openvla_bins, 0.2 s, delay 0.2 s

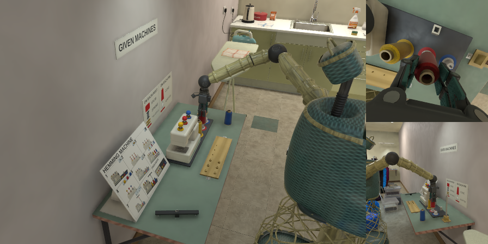R 138 -70 2062, -2 85 53, 30 -50 81, 48. Base. Camera 1933, 2 -84 -54

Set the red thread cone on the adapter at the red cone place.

128 140 136 128 128 128 95 128 128 128
